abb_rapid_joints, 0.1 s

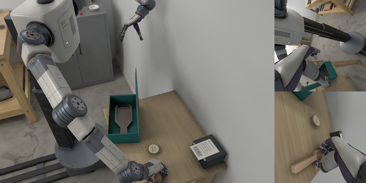R joints 64 43 -118 29 6 46 40, 647 -467 17, 41 -10 -91, 37 93 7, 34, tips 14 22 124, 22 72 125, 4 69 124, -13 67 122, -28 69 109. L joints 93 63 -96 109 -46 86 47, 401 206 304, 14 -45 -88, 97 25 3, 96, tips 15 12 123, 21 -106 124, 4 -106 125, -13 -107 122, -28 -104 102. Torso joints 859. Base. Camera 638 -912 989, -13 70 -70, 98 18 0
T_ROB_R: MoveAbsJ [64.4,42.7,-117.8,29.0,6.5,46.0,40.4], vmax, fine, tool0;
T_ROB_R: g_MoveTo 33.9;
T_ROB_R: Set_thumb [14.0,21.7,123.5];
T_ROB_R: Set_index [21.5,71.8,125.1];
T_ROB_R: Set_middle [3.5,69.3,124.3];
T_ROB_R: Set_ring [-13.0,67.1,121.8];
T_ROB_R: Set_little [-27.5,68.6,109.0];
T_ROB_L: MoveAbsJ [93.2,63.4,-96.3,109.0,-46.0,85.6,46.8], vmax, fine, tool0;
T_ROB_L: g_MoveTo 96.0;
T_ROB_L: Set_thumb [15.1,12.0,123.1];
T_ROB_L: Set_index [21.1,-105.7,124.2];
T_ROB_L: Set_middle [4.0,-106.2,125.3];
T_ROB_L: Set_ring [-12.5,-106.9,121.5];
T_ROB_L: Set_little [-28.1,-104.4,102.2];
Set_torso [859.1];
Set_base [0.0,0.0,0.0];

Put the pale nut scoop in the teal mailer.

T_ROB_R: MoveAbsJ [68.7,46.8,-119.2,37.0,4.4,42.9,42.0], vmax, fine, tool0;
T_ROB_R: g_MoveTo 17.8;
T_ROB_R: Set_thumb [15.7,32.4,122.6];
T_ROB_R: Set_index [20.9,61.9,122.9];
T_ROB_R: Set_middle [4.5,66.4,124.3];
T_ROB_R: Set_ring [-13.0,64.3,121.8];
T_ROB_R: Set_little [-27.5,66.8,109.0];
T_ROB_L: MoveAbsJ [93.2,63.4,-96.3,109.2,-46.0,85.6,46.9], vmax, fine, tool0;
